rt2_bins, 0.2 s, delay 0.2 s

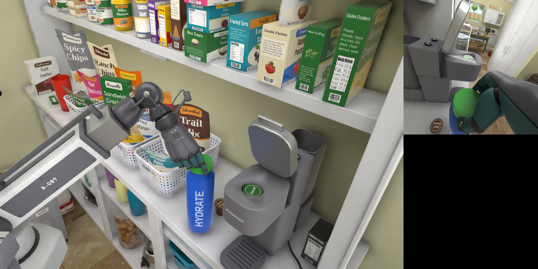R 155 -558 260, 16 -39 -91, -92 -40 0, 34, tips 15 8 123, 14 81 123, 6 32 76, -8 28 69, -16 30 60. Camera -453 -564 753, 84 0 -55, 1 -100 1

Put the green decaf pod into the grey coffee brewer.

0 147 141 127 128 128 128 202 128 124 129 128 132 129 128 128 127 128 128 128 128 129 127
